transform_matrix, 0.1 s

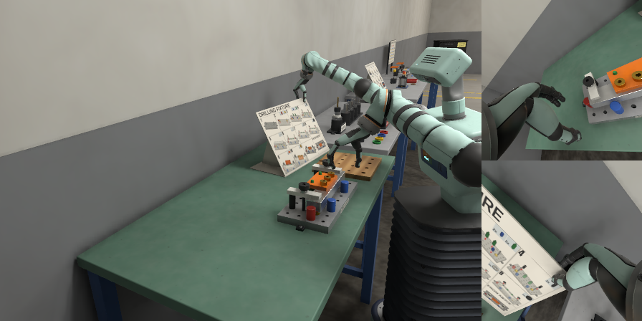R 489 -617 250, -28 21 -94, 75 -56 -34, 0, tips 12 33 104, 20 43 105, 3 43 105. L 470 198 218, 0 0 -100, -100 -1 0, 57, tips 13 -5 105, 20 -74 105, 5 -74 105. Base. Camera 722 1157 589, 5 -94 -34, -100 -4 -4
right matrix: 0.599 0.752 -0.276 0.489 0.801 -0.563 0.206 -0.617 -0.001 -0.344 -0.939 0.250; gripper: 0.000; thumb: 0.012 0.033 0.104; index: 0.020 0.043 0.105; middle: 0.003 0.043 0.105
left matrix: 0.005 -1.000 0.001 0.470 -1.000 -0.005 -0.001 0.198 0.001 -0.001 -1.000 0.218; gripper: 0.057; thumb: 0.013 -0.005 0.105; index: 0.020 -0.074 0.105; middle: 0.005 -0.074 0.105
base: 0.000 0.000 0.000

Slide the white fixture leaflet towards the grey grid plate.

right matrix: 0.599 0.751 -0.276 0.490 0.800 -0.563 0.205 -0.618 -0.001 -0.344 -0.939 0.251; thumb: 0.016 0.057 0.092; index: 0.016 0.030 0.099; middle: 0.004 0.031 0.098
left thumb: 0.013 -0.006 0.105
base: 0.000 0.000 -0.001
